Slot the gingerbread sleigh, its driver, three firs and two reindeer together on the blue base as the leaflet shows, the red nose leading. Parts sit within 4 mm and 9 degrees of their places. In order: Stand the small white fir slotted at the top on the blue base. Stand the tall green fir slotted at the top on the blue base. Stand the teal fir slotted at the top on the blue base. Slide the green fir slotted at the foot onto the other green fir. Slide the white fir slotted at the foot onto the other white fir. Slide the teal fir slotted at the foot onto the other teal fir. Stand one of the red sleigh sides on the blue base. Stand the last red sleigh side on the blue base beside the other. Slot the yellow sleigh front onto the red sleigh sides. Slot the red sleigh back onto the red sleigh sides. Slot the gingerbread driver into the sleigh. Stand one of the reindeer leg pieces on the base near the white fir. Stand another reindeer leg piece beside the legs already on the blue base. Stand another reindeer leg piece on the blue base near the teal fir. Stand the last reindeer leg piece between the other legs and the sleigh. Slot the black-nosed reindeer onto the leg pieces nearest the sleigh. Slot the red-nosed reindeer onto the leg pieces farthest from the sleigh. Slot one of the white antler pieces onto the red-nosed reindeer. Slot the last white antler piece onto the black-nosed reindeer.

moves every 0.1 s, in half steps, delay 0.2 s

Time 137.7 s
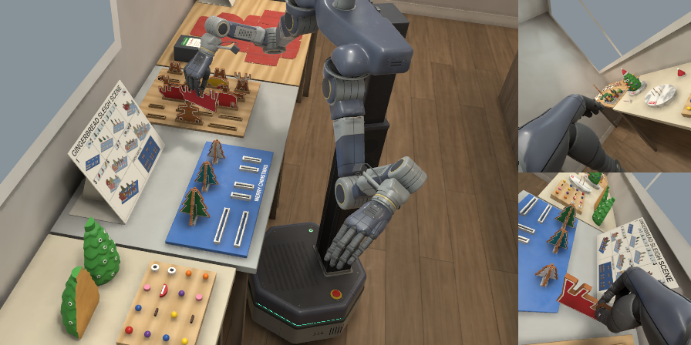C542 R464780663498600500439499421000t515535624i516553626m507544566r490542559l478540554e528762735 L561743455468588465560548564096t515512623i521394624m504394625r487393622l472396602e583768535

R526498398499528502500
R526500398500530500500
R526500398500530500500
R526498398499530502500e427500410
R526498398499530502500e428492400
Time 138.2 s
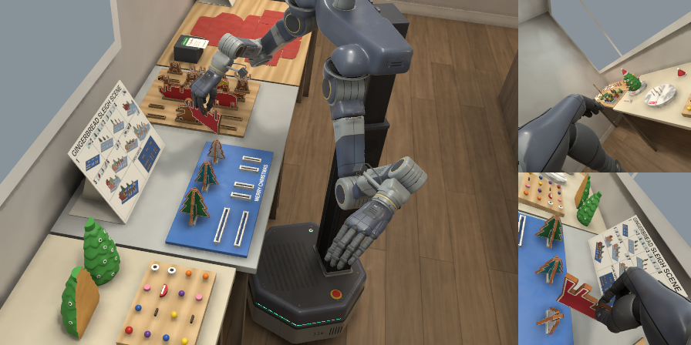C542 R471780632498600501419499442000t515535624i516553626m507544566r490542559l478540554e510767717 L561743454468588465560548564096t515512623i521394624m504394625r487393622l472396602e583769535

R524498398499528502500e437490388
R526500398499528502500e449486380
R526500398499528502500e460480376
R527502397499528502500e473476375
R529504397499528502500e490474375
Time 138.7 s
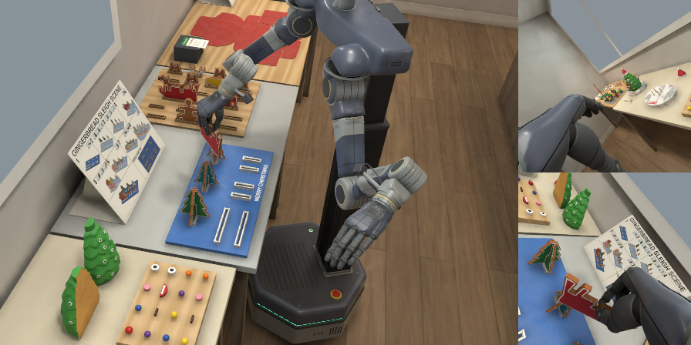C542 R477780607497600502407498463000t515535624i516553626m507544566r490542559l478540554e495763686 L561743454468588465560548564096t515512623i521394624m504394625r487393622l472396602e583769535

R528508399499528502500e504472379
R528514399497528501500e515472383
R527520401497528501500e526470388
R526528403499528502500
R525536407499528502500
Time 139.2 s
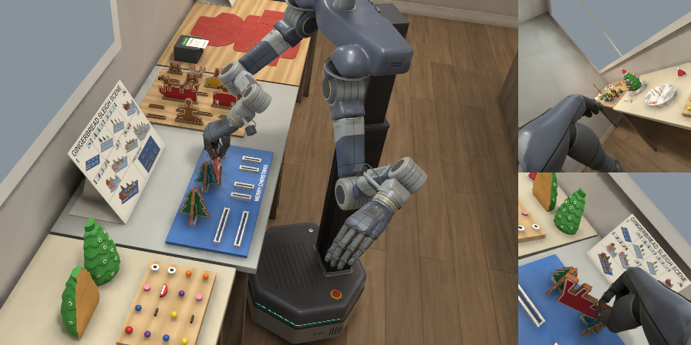C542 R484785576497600503400497493000t515535624i516553626m507544566r490542559l478540554e496756654 L561743454468588465560548564096t515512623i521394624m504394625r487393622l472396602e583769535

R522548418499526502500
R519558428499524502500
R515566448500524500500
R511570463498522499500
R506564481497518501500
